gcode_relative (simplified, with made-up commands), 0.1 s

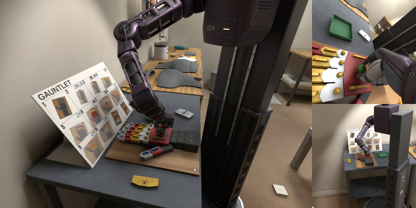R 290 -60 64, 0 -1 -100, -96 -27 0, 13, tips 12 22 104, 13 57 105, 6 37 58, -8 34 51, -17 33 47. Base. Camera 605 393 478, -47 -75 -47, -85 53 2

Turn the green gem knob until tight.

G91 G1 X0.0 Y0.0 Z0.0 A0.1 B0.0 C-11.7 S0.0
